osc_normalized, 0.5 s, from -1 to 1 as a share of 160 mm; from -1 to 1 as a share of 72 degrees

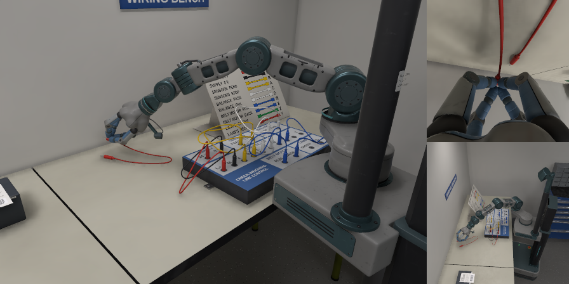R 680 447 888, 47 61 -64, -23 78 58, 6, tips 0 -15 155, 13 0 155, 0 10 153, -10 0 153. Base. Camera -371 663 1317, 79 -46 -41, -50 -86 0

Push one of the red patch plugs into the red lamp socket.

[-0.157, -0.100, 0.613, 0.193, 0.201, -0.321, 1.00, 0.000, 0.069, -0.051, -0.095, 0.000, -0.083, 0.000, -0.094, -0.083, 0.093, 0.000, -0.080, 0.000, 0.000, 0.000]
